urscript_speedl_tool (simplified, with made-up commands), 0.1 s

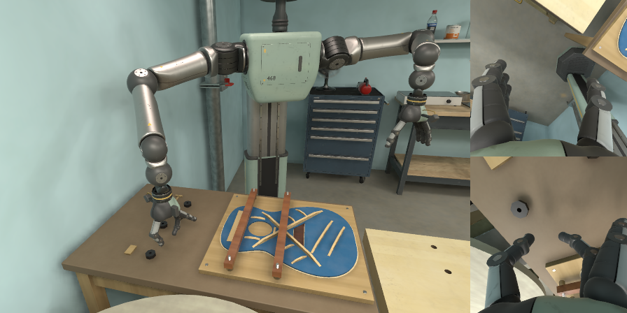R -237 601 722, -1 100 0, 55 0 83, 40, tips 0 -33 145, 23 99 132, 0 24 145, -23 103 129. L 643 394 982, 1 100 1, -98 1 -17, 126, tips 0 76 145, 23 -74 147, 0 -74 147, -23 -74 147. Base. Camera 670, -1 41 91, 100 3 0

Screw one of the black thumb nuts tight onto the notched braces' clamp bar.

right: speedl(in_tool([0.061, -0.101, 0.053, 0.02, -0.01, 0.94]), a=5)
right: rq_move(178)
right: set_thumb([0.000, 0.015, -0.003])
right: set_index([0.000, 0.010, -0.012])
right: set_middle([0.000, 0.054, 0.006])
right: set_ring([0.000, 0.000, 0.000])
left: speedl(in_tool([0.000, 0.000, 0.000, 0.00, 0.00, 0.00]), a=5)
left: rq_move(0)
left: set_thumb([0.000, 0.000, 0.000])
left: set_index([0.000, 0.000, 0.000])
left: set_middle([0.000, 0.000, 0.000])
left: set_ring([0.000, 0.000, 0.000])
set_base([0.000, 0.000, 0.00])
